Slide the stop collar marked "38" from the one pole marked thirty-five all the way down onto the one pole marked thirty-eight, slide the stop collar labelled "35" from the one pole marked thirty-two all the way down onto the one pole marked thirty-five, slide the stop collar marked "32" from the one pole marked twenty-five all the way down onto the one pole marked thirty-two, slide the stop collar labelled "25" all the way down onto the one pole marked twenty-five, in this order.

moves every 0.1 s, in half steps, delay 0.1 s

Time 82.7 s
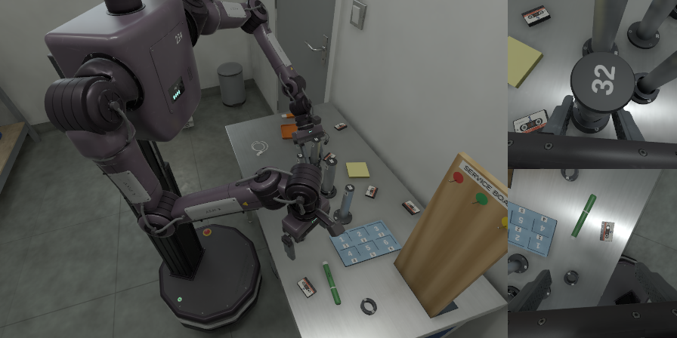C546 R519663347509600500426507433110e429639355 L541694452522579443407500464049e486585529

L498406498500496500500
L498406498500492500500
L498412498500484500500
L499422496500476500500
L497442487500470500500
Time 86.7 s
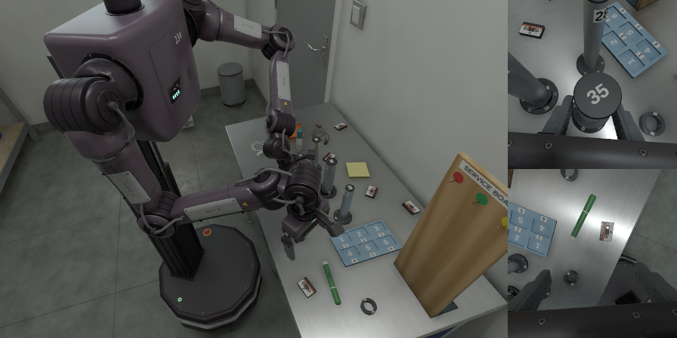C546 R519663347509600500426507433110e429639355 L534691404556579475460500408049e508597492

L498560502
L498544500
L498526500
L498514502
L498506502500500500513
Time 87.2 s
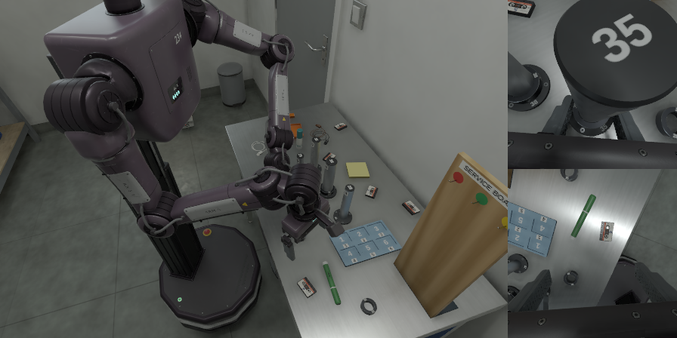C546 R519663347509600500426507433110e429639355 L534704404556579475460500408049e507602486

hold
hold
hold
hold
hold
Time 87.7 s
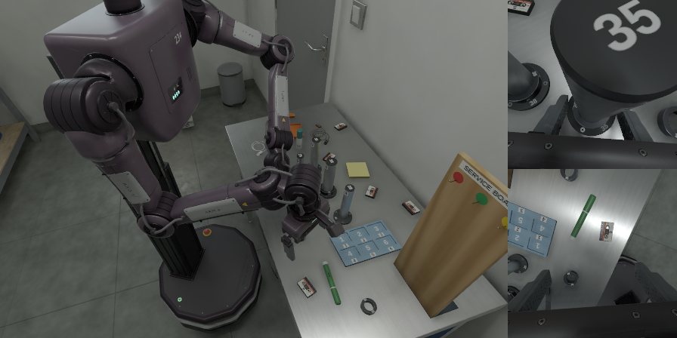C546 R519663347509600500426507433110e429639355 L534704404556579475460500408062e507602486

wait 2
L498486500
L498470500
L500444500
L498422502
L498406500500504500500
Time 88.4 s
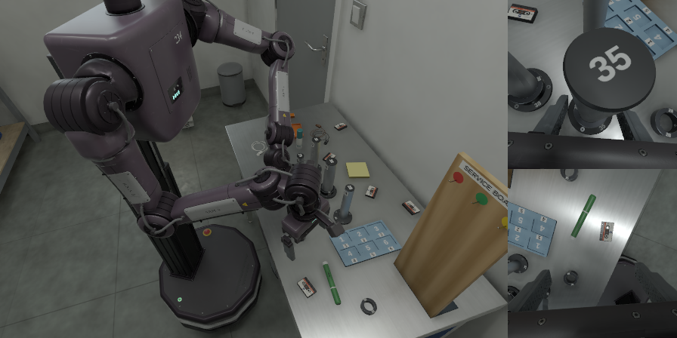C546 R519663347509600500426507433110e429639355 L534698404556579475460499408062e507599489

L498400500500510500500
L498398498502518500500
L498400500502526500500e504452538
L496404507500530500500e500442545
L491414521500532500500
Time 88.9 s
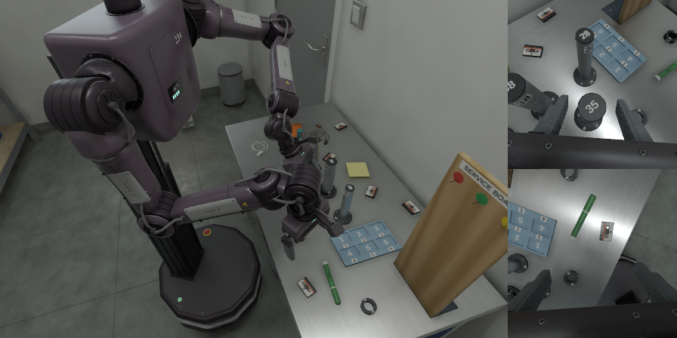C546 R519663347509600500426507433110e429639355 L534670403552579468448500415062e508589501

L485438542500534500500
L479466559500536500500
L476494570500536500500
L475520576500534500500
L475552574500532500500
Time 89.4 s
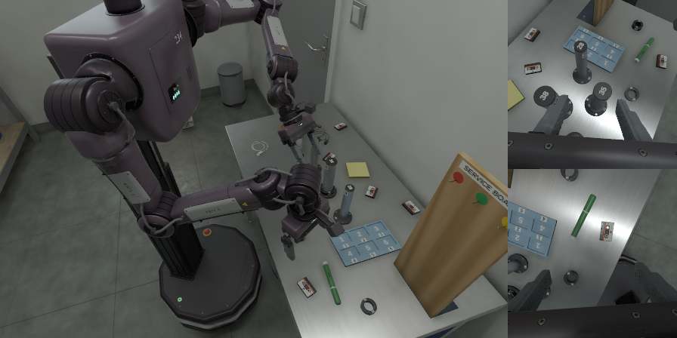C546 R519663347509600500426507433110e429639355 L530657416539579453423500436062e497576522

L478578563500528500500
L484594546500520500500
L490598528500512500500
L493600513500506500500
L495600503e529542463
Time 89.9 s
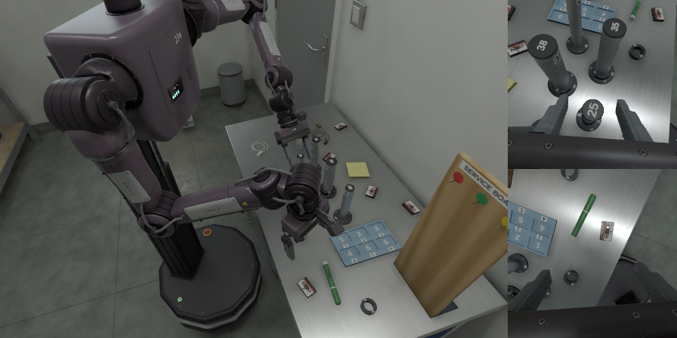C546 R519663347509600500426507433110e429639355 L525678432528579445411500455062e488580529

L496592499
L498582500500500498500
L496558499
L498534500
L498514500
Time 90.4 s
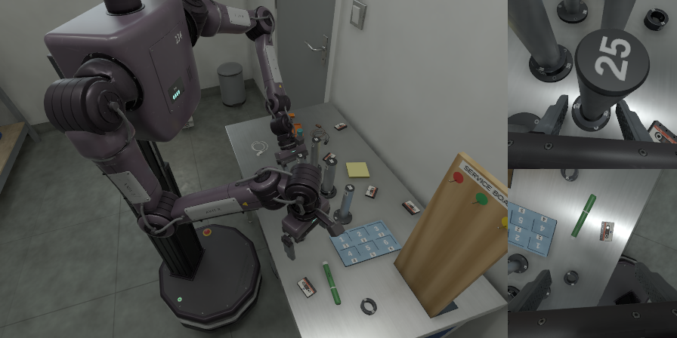C546 R519663347509600500426507433110e429639355 L525702432527579445410500456062e493591520

hold
L498498500
L498498500500500500474
hold
hold
hold
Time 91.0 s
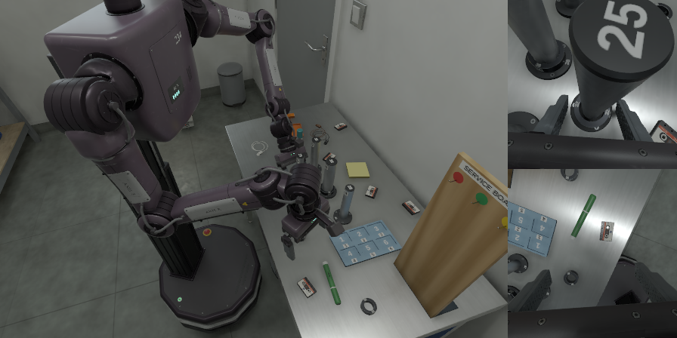C546 R519663347509600500426507433110e429639355 L525704432527579445410500456060e493593519

hold
hold
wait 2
L498488500
L498472500
L498448498
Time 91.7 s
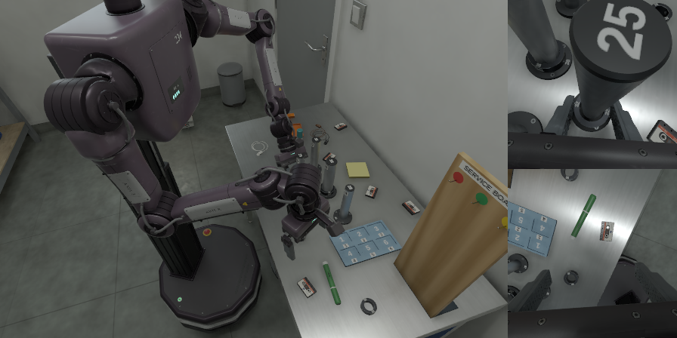C546 R519663347509600500426507433110e429639355 L525703432527579445410500456046e493592520

L498426498
L498414500
L498408500
L498406498
L499406496
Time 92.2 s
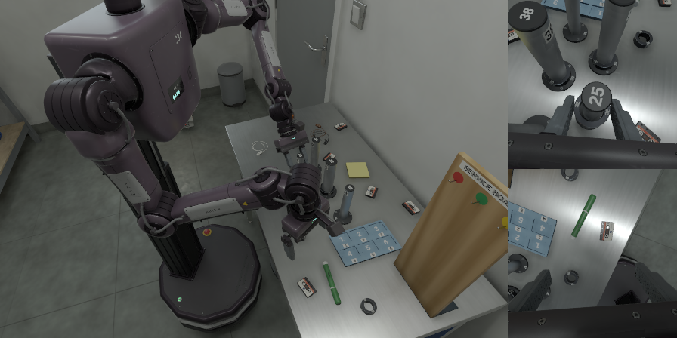C546 R519663347509600500426507433110e429639355 L525684432527579445410500456046e488582528

L498412498
L500422500
L506444508
L516466520
L532484540
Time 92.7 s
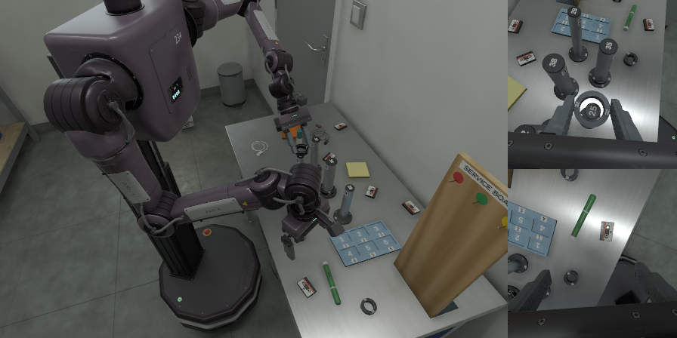C546 R519663347509600500426507433110e429639355 L526662433527579445410500456046e482573535

L547494556
L553506565
L550516562
L537520545
L522518528
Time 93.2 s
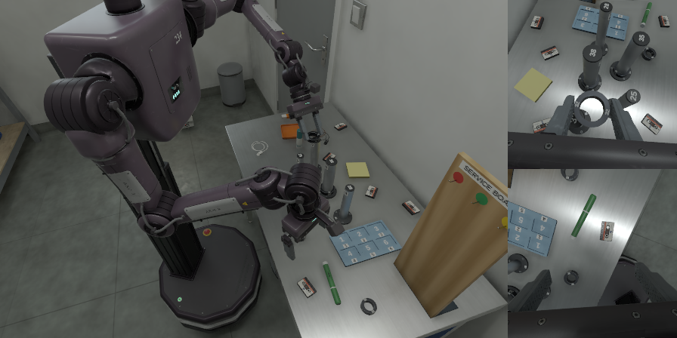C546 R519663347509600500426507433110e429639355 L538662448527579445410500456046e477571538

L508510512e509498496
Le509494496
hold
hold
L496502499
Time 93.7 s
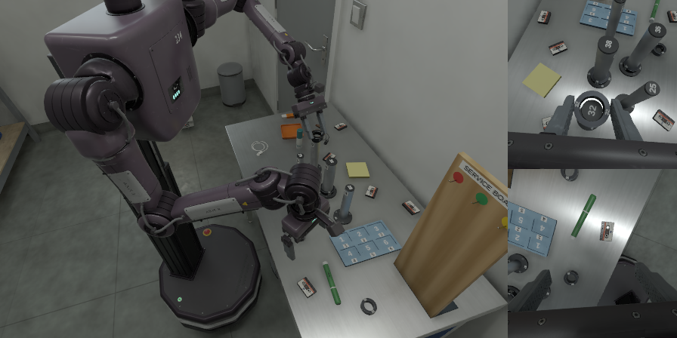C546 R519663347509600500426507433110e429639355 L541665452527579445410500456046e477570537

L496508499
L497510497
L497508497
L498506500
L498504500
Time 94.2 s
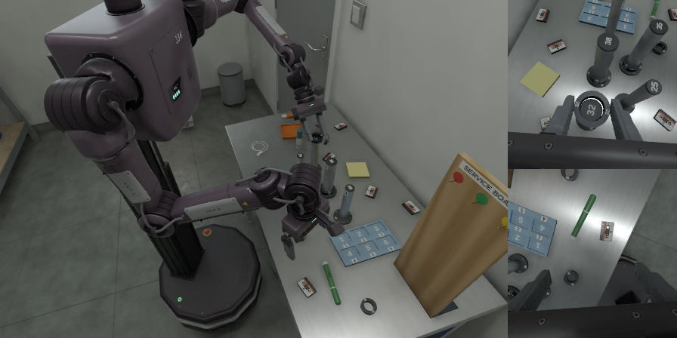C546 R519663347509600500426507433110e429639355 L541667452527579445410500456046e478571537

hold
L498500500
hold
hold
L496506499
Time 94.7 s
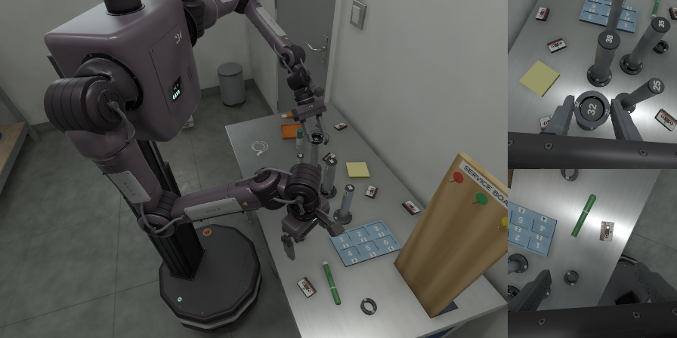C546 R519663347509600500426507433110e429639355 L541668452527579445410500456046e479571537

L496520499
L498538500
L498554500
L498564500
L498570500
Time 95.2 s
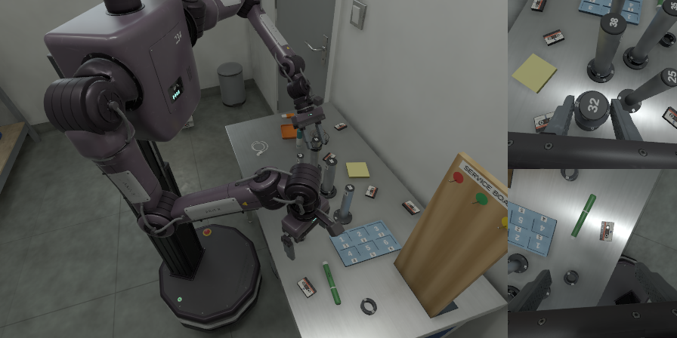C546 R519663347509600500426507433110e429639355 L541679452527579445410500456046e482574534

L498572500
L498572500
L498566500
L498558500
L498544500
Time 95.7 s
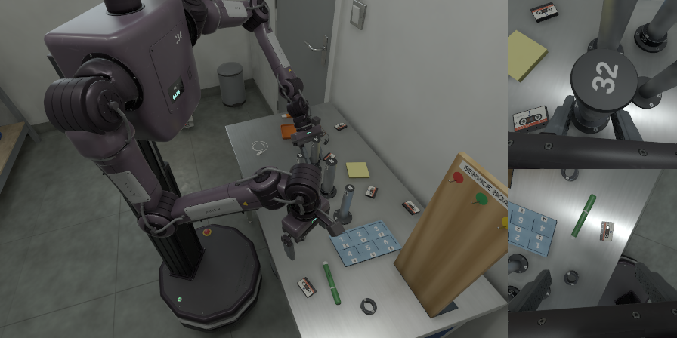C546 R519663347509600500426507433110e429639355 L541699452527579445410500456046e489584527

L498528500
L498512500
L498504500500500500513
hold
hold
